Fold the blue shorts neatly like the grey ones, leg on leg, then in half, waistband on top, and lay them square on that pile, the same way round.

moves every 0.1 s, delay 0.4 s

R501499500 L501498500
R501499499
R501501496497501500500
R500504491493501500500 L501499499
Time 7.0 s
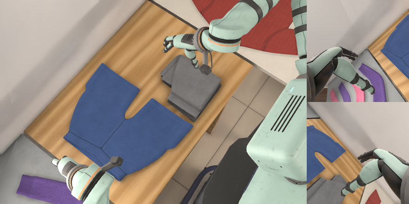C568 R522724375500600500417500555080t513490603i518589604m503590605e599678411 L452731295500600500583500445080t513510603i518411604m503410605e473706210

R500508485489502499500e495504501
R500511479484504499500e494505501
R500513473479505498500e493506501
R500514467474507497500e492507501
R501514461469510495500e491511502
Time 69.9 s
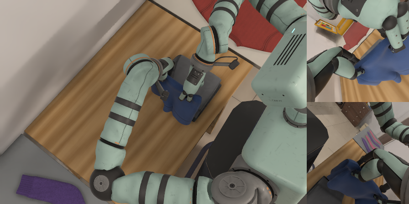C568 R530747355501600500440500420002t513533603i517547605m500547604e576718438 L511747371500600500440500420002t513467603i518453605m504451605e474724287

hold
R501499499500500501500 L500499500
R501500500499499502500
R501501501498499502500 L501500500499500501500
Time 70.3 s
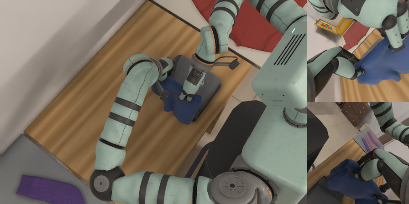C568 R530747355501600500440500420002t513533603i517547605m500547604e576718438 L511747371500600500440500420002t513467603i518453605m504451605e474724287

R502502501497500502500 L502502501497500502500
R503504501497500503500 L502503502497500502500
R503505502497500503500 L503504503497500503500
R503506502496500503500 L503506503496500503500
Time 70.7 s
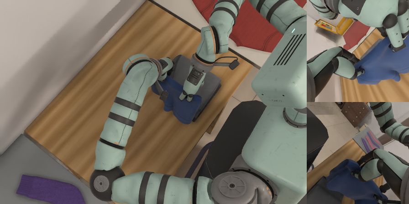C568 R530747355499600499441499420002t513533603i517547605m500547604e577719438 L511748371500600500440500420002t513467603i518453605m504451605e474724287

R503507503495500503500i499473485 L503508503495500503500
R504509504495500503500 L504508504495500504500
R504509505495500504500 L504508505495500504500
R505508505495500504500t506537476 L505508505495500504500
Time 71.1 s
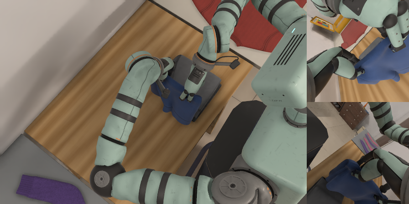C568 R531750356495600495441493420002t513533603i517547605m500547604e581724439 L511750372496600495440494420002t513467603i518453605m504451605e475723290

R506507505495500504500m504487493 L506506506496500504500
R506506507496500504500 L506505507496500504500
R507506508496500503500 L506505508496500503500
R507505509496500503500m498485492 L507505509496500503500
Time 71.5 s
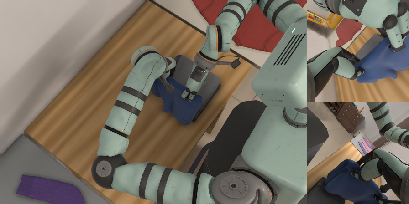C568 R532754358490599487441484421002t513533603i517547605m500547604e590731440 L512754373491599487441484421002t513467603i518453605m504451605e476721295

R507505509496500503500 L507504509496500503500
R508505509496500503500e525509499 L507505509496500503500
R508506509496500503500 L507505510496500503500
R507506509496500502500 L508505510497500503500
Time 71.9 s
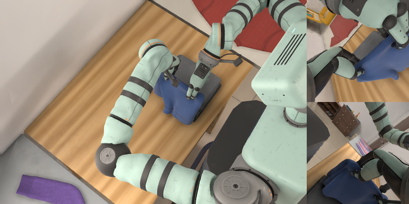C568 R534757361485597480443475422002t513533603i517547605m507548605e600736441 L514757377486597481442476422002t513467603i518453605m504452605e478720302

R507506509497500502500i498473484 L508505510497500503500
R507506509497500503500 L507506509497500503500
R508507509497500503500 L507506509497500503500
R508507509497500502500 L507506509497500503500
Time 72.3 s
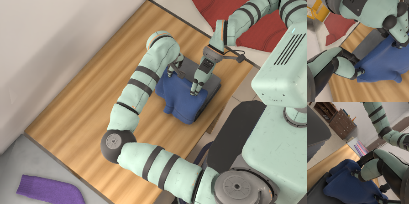C568 R537760366480594474444467424002t513533603i517547605m508548605e612740441 L517760381481595474443468424002t513467603i518453605m504452605e481718310

R507507509497500502500 L507507509497500502500
R506507509497500503500 L507507509497500502500
R507508508497500502500 L507507509498500503500
R507508508497500502500 L507507509498500503500
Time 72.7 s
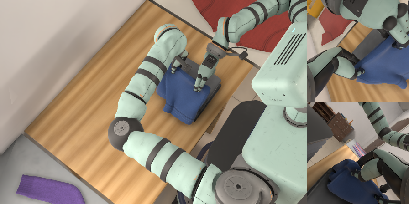C568 R540763370476592469445461426002t514533603i518547605m508548605e622740440 L521763386477592469445461426002t513467603i518453605m504452605e486717317

R506507508497500502500 L506507508497500502500
R506507507497500502500 L506507508497500502500
R506508507498500502500 L506507508498500502500
R506508507498500502500 L506507507498500502500
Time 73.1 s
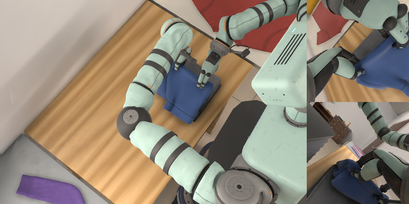C568 R543767375473589464447455428002t514533603i518547605m508548605e631741438 L524767390474590465446456428002t513467603i518453605m504452605e491718324

R506507507497500502500 L505506506498500502500
R505505506498500502500 L505505505498500502500
R504504504498500502500 L504504504498501502500
R503503502 L503502503499501502500
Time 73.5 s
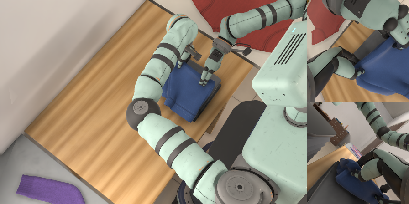C568 R545771379470587460448450430002t514533603i518547605m508548605e638744435 L526771394471587460448451430002t513467603i518453605m504452605e497718330

L502500501
hold
hold
hold
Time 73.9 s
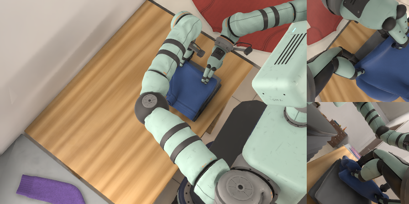C568 R548774382467584457450446433002t514533603i518547605m508548605e642746432 L528774397468585457449447432002t513467603i518453605m504452605e502719334

hold
R502499500 L500499500499499500500
R502499501500499500500 L500500500
R503500501 L501501500
R503501501499500501500 L502502501499500501500
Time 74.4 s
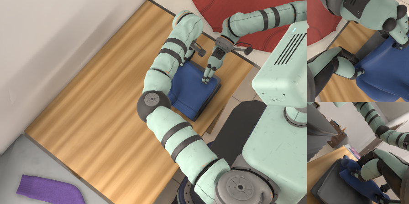C568 R548775382467584456450445433002t514533603i518547605m508548605e643747432 L529774398467584457449446433002t513467603i518453605m504452605e503719334

R504502502499500501500 L504502502
R505503503 L505502503
R505503503500499501500 L504503503500499501500
R504504503499499501500 L504503503
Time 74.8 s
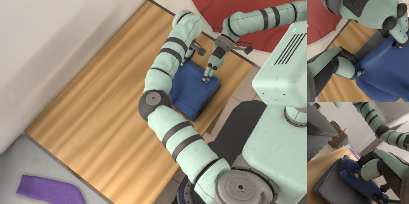C568 R549775383468584456450445432002t514533603i518547605m508548605e643746432 L529775398468584456450446433002t513467603i518453605m504452605e504719335

R504504503 L504503503499500501500e510498506
R504503503 L504503503e510496507
R504502503 L503502502e508497506
R504501502499499500500 L502501502500499500500e507497504
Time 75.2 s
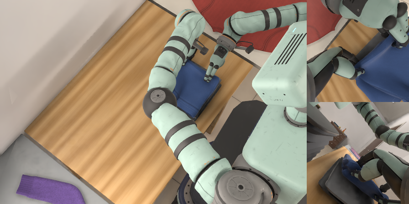C568 R550777385467583455452444433002t514533603i518547605m508548605e645747430 L530777400467583455451444433002t513467603i518453605m504452605e507720337

R503501501 L502500501e506496504
L502500500e504497503
hold
hold
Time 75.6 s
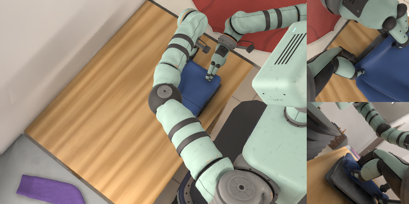C568 R552779387466582454452443433002t514533603i518547605m508548605e647748429 L532779402467582454452443434002t513467603i518453605m504452605e510719339

hold
R501498499501500501500t505534480i498476486m496486493 L500497499t505466479i498523487m500513493
Rt502521491i499486494m496491496 L500497499500500501500t502479491i499513494m500507497e503495502
R501498499t500502500i500499499m498500499 L500497499t500498499i500500499m499500499e503493503
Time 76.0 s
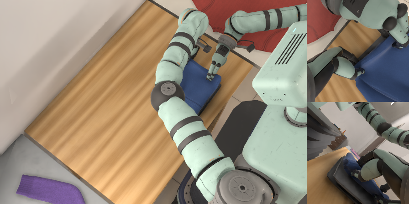C568 R552780387467582453453442434002t514533603i518547605m508548605e647748428 L533780402467582453452443433002t513467603i518453605m504452605e512717340

R501497499500501500500t500496501i499503500m500502500 L501497499t499505501i499496501m499498501e502495502
Rt500492501i498508500m500506500 L501497499t499508501i499493500m499494500e502497502
R501497499t500496500i499504500m499503500 L501497499i499496500m500497500
R501497499t500492500i499508500m500507500 L500497499t500509500i500493500m500494500
R500497499t500498500i500502500m500502500 L501497499t500503500i500498500m500498500
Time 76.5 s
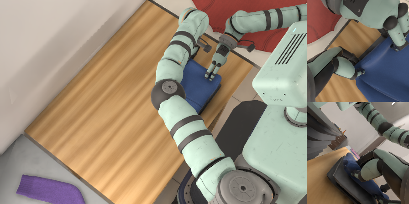C568 R553779387466582453453442433004t513531604i519547605m504548605e648748428 L533779402466582453453442433004t513468604i519452605m504451605e512715341

R500497499t500494500i500505500m500506500 L501497499t500505500i500495500m500495500
R501497499t500499500i501501500m500502500 L501497499t500501500i500498500m500498500e503496501
R501497499t500494500i500506500m500506500 L501497499t500505500i500494500m500494500
R501497499t500499500i500501500m500501500 L500497499t500502500i500498500m500498500
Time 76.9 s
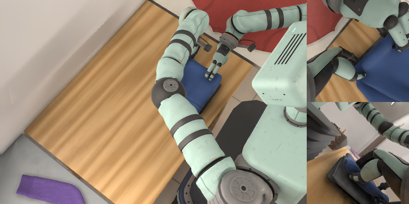C568 R553779388466582454452442434017t513525605i517554605m503554605e648748428 L533779403466582453453442433018t512476605i517446605m503446605e512714341

R500497500t500494500i500506500m500506500 L500497499t500506500i500494500m500494500
R500497500t500499500i500501500m500501500 L500496499t500502500i500499500m500498500
R501497499t500493500i500506500m500506500 Lt500507500i500494500m500493500
R501497499i500505500m500505500 L501497498
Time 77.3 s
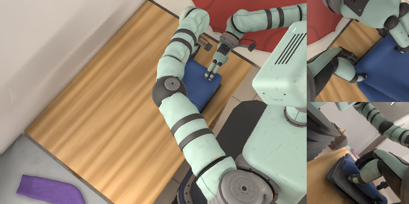C568 R553778388466582454452442434026t513520605i518559605m503559606e648747428 L533778403466582453453442433026t512480605i518441605m503441605e513713341

L501497498
R501497499 L501497499
R501496500501500499500 L501496500501500499500
R501495501502500499500 L501495500502500499500
